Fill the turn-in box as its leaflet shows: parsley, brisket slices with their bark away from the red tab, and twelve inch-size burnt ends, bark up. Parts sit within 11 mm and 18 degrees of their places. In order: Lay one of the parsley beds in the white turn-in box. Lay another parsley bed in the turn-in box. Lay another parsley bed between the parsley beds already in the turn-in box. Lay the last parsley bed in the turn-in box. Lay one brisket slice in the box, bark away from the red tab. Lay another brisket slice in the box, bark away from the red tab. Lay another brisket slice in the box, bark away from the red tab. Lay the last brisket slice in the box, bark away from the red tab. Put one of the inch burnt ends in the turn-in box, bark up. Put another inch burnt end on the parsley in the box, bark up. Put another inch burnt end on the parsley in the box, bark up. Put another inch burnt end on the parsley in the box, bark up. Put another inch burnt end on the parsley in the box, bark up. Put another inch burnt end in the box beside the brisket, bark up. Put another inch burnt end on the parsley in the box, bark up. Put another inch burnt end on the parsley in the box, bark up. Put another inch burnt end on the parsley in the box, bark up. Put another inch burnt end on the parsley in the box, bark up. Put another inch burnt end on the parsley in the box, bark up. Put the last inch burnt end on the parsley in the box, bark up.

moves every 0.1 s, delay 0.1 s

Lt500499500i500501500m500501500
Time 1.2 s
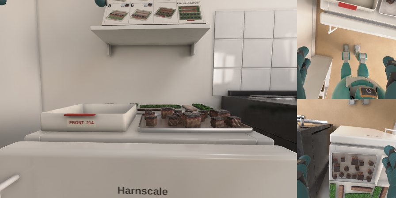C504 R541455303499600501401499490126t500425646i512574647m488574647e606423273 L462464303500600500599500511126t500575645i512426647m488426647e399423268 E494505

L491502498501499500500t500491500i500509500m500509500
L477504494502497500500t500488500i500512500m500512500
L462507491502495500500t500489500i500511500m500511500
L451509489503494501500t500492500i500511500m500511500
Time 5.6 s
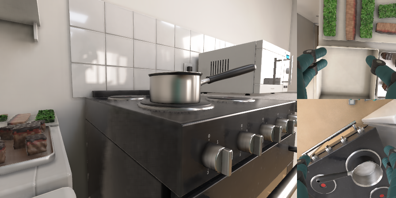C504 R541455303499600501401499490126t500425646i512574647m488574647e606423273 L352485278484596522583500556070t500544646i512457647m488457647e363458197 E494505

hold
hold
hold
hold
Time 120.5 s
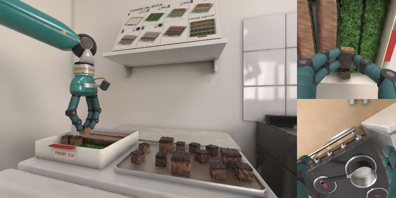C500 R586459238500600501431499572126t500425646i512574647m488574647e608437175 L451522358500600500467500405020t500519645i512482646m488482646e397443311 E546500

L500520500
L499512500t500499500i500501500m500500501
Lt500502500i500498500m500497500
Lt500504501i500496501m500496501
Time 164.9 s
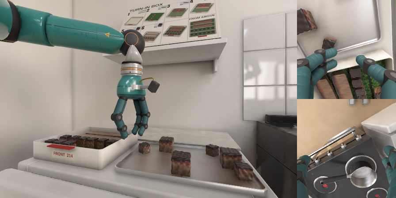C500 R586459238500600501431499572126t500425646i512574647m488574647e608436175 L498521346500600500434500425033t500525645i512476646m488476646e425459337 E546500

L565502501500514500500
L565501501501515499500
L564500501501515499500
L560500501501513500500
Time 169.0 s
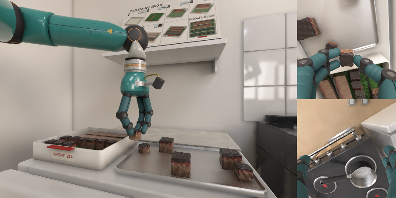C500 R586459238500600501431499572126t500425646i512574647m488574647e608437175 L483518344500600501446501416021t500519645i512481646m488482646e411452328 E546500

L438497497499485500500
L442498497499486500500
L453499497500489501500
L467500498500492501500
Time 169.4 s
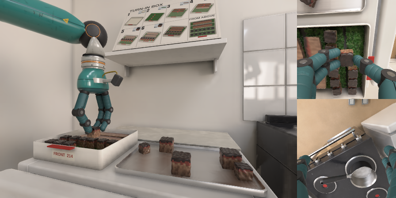C499 R586459238500600501431499572126t500425646i512574647m488574647e608437175 L459517342501600500464501407021t500519645i512481646m488482646e395443308 E546500

L483500500
L495500501
hold
L500500500
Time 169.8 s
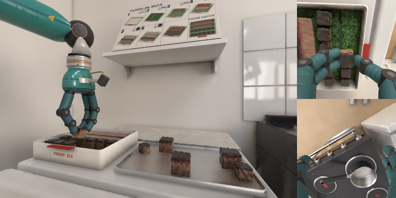C500 R586459238500600501431499572126t500425646i512574647m488574647e608437175 L454517342500600500467500406021t500519645i512481646m488482646e393442304 E546500

L500501500
L501510499
L501519499
L501522500
L501520500
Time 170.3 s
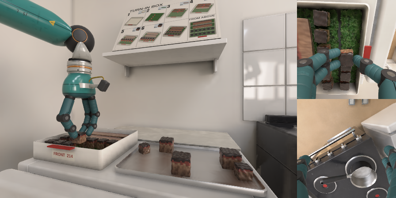C500 R586459238500600501431499572126t500425646i512574647m488574647e608437175 L455524342500600500467500406021t500519645i512481646m488482646e394442306 E546500

L501512499t500499500i500500499m500501500
Lt500502501i500498500m500498501
L500500500t500503501m500497501
Li500498501m500497501
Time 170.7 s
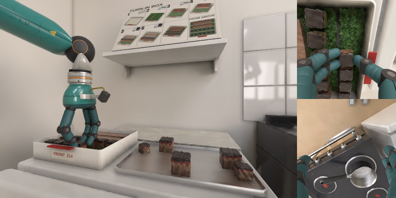C500 R586459238500600501431499572126t500425646i512574647m488574647e608437175 L455527342500600500467500406023t500520645i512480646m488481647e395442307 E546500

Lt500503500m500498500
Li500499500
hold
hold
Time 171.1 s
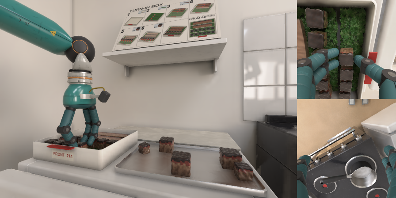C500 R586459238500600501431499572126t500425646i512574647m488574647e608437175 L455527342500600500467500406026t500522645i512479647m488479647e395442307 E546500

Lt500502501
Lt500503501
L500496499
L501487500
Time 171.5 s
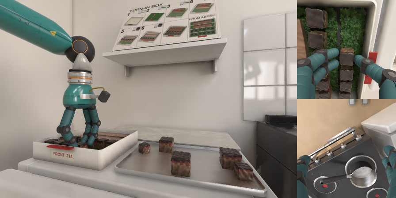C500 R586459238500600501431499572126t500425646i512574647m488574647e608437175 L455527342500600500467500406027t500522645i512478647m488479647e394442307 E546500

L505482501500497500500t500505501i500497500m500497500
L514487504500491500500t500503500
L527495507500484500500t500501500
L543499511499475500500
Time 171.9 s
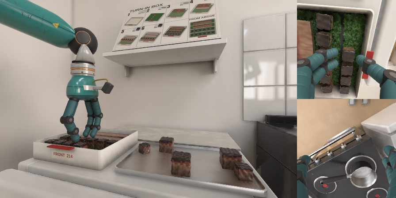C499 R586459238500600501431499572126t500425646i512574647m488574647e608437175 L459521343500600500476500403034t500527646i512476647m488476647e397443311 E546500

L556500514499468500500
L563500516500463500500
L561501514501464500500
L548502511501472500500
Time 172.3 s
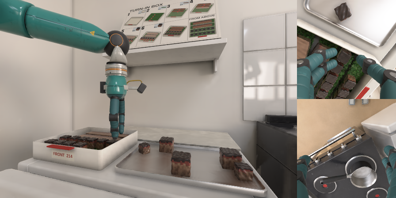C500 R586459238500600501431499572126t500425646i512574647m488574647e608437175 L487521350500600500531500405034t500526646i512476647m488476647e415455332 E546500

L532503508500481500500e527511517
L514502504500490499500e514503507
L504500501
hold
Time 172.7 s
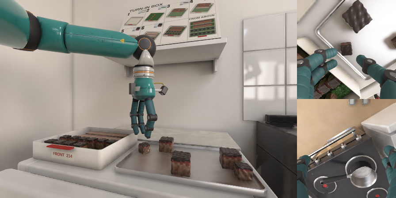C500 R586459238500600501431499572126t500425646i512574647m488574647e608437175 L495521352500600500548500412034t500526646i512476647m488476647e423459336 E546500

hold
L500509499
L500518499500499500500
L501521499
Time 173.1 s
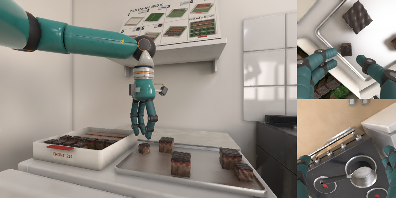C499 R586459238500600501431499572126t500425646i512574647m488574647e608437175 L495524352500600500548500412034t500526646i512476647m488476647e423460337 E546500

L501519500
L501512500
hold
hold
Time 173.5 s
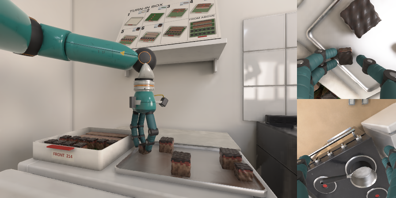C500 R586459238500600501431499572126t500425646i512574647m488574647e608437175 L496531352500600500548500412034t500526646i512476647m488476647e424462337 E546500

Lt500495500i500504500m500505500
Lt500494500i500505500
Lt500494500i500505500m500506500
Lt500496500i500505500m500504500
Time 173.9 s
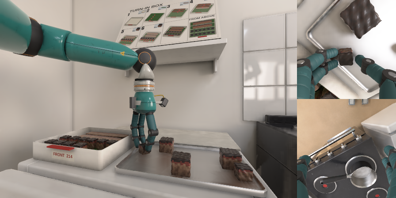C500 R586459238500600501431499572126t500425646i512574647m488574647e608437175 L496531352500600500548500412026t500522646i512479647m488480647e424462337 E546500

Lt500496498i500502499m500503499
Lt500495498i500503499m500503499
Lm500503499
hold
